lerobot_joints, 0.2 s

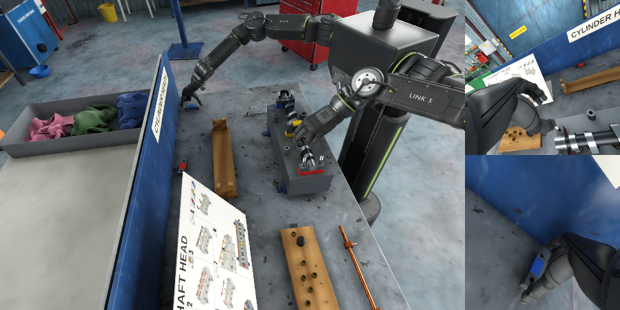R joints 91 55 -120 65 72 -35 52, 632 -472 32, 0 0 -100, 91 -41 0, 60, tips 13 -10 103, 13 88 104, 5 37 62, -8 34 56, -18 33 50. L joints 131 70 -115 136 75 -64 76, 444 190 268, 7 -22 -97, -100 -1 -7, 36, tips 12 -15 104, 20 -64 105, 5 -64 105, -8 -34 56, -18 -33 50. Torso joints 701. Base. Camera 801 603 773, -21 -65 -73, -91 40 -9
{"right_j1.pos": 91.3, "right_j2.pos": 54.5, "right_j3.pos": -120.4, "right_j4.pos": 64.6, "right_j5.pos": 72.1, "right_j6.pos": -35.3, "right_j7.pos": 52.3, "right_grip.pos": 75, "right_thumb_x.pos": 12.9, "right_thumb_y.pos": -10.3, "right_thumb_z.pos": 103.3, "right_index_x.pos": 13.0, "right_index_y.pos": 88.1, "right_index_z.pos": 104.2, "right_middle_x.pos": 5.0, "right_middle_y.pos": 36.7, "right_middle_z.pos": 62.3, "right_ring_x.pos": -8.0, "right_ring_y.pos": 33.6, "right_ring_z.pos": 55.6, "right_little_x.pos": -17.8, "right_little_y.pos": 32.7, "right_little_z.pos": 49.7, "left_j1.pos": 131.1, "left_j2.pos": 69.6, "left_j3.pos": -114.5, "left_j4.pos": 136.1, "left_j5.pos": 74.6, "left_j6.pos": -63.8, "left_j7.pos": 76.4, "left_grip.pos": 45, "left_thumb_x.pos": 12.5, "left_thumb_y.pos": -14.9, "left_thumb_z.pos": 104.3, "left_index_x.pos": 20.1, "left_index_y.pos": -63.7, "left_index_z.pos": 105.0, "left_middle_x.pos": 5.0, "left_middle_y.pos": -63.9, "left_middle_z.pos": 104.8, "left_ring_x.pos": -8.2, "left_ring_y.pos": -34.1, "left_ring_z.pos": 55.5, "left_little_x.pos": -17.7, "left_little_y.pos": -33.1, "left_little_z.pos": 49.8, "t1.pos": 700.9, "forward.pos": 0.0, "left.pos": 0.0, "turn_left.pos": 0.0}

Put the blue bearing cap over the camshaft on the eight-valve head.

{"right_j1.pos": 89.7, "right_j2.pos": 54.1, "right_j3.pos": -120.1, "right_j4.pos": 63.3, "right_j5.pos": 73.0, "right_j6.pos": -33.6, "right_j7.pos": 50.7, "right_grip.pos": 59, "right_thumb_x.pos": 12.9, "right_thumb_y.pos": -1.2, "right_thumb_z.pos": 104.4, "right_index_x.pos": 13.0, "right_index_y.pos": 82.9, "right_index_z.pos": 105.2, "right_middle_x.pos": 5.0, "right_middle_y.pos": 36.7, "right_middle_z.pos": 62.4, "right_ring_x.pos": -8.0, "right_ring_y.pos": 33.6, "right_ring_z.pos": 55.7, "right_little_x.pos": -17.5, "right_little_y.pos": 33.0, "right_little_z.pos": 48.8, "left_j1.pos": 131.1, "left_j2.pos": 69.6, "left_j3.pos": -114.5, "left_j4.pos": 136.1, "left_j5.pos": 74.5, "left_j6.pos": -63.8, "left_j7.pos": 76.4, "left_grip.pos": 45, "left_thumb_x.pos": 12.4, "left_thumb_y.pos": -14.3, "left_thumb_z.pos": 104.7, "left_index_x.pos": 20.1, "left_index_y.pos": -64.2, "left_index_z.pos": 105.0, "left_middle_x.pos": 4.9, "left_middle_y.pos": -64.5, "left_middle_z.pos": 104.8, "left_ring_x.pos": -8.2, "left_ring_y.pos": -34.2, "left_ring_z.pos": 55.4, "left_little_x.pos": -17.5, "left_little_y.pos": -33.1, "left_little_z.pos": 49.2, "t1.pos": 701.0, "forward.pos": -0.1, "left.pos": 0.3, "turn_left.pos": 0.0}
